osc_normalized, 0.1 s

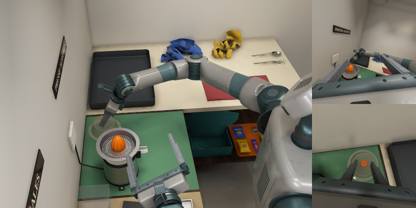R 752 -390 860, 45 -4 -89, -9 -100 0, 52. L 475 26 1200, 36 -93 -7, -85 -36 39, 128. Camera 386 616 1948, 9 -72 -69, -99 -12 0

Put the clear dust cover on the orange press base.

[0.000, 0.002, 0.002, 0.000, 0.000, 0.000, 0.75, 0.000, 0.000, 0.000, 0.000, 0.000, 0.000, -1.00]
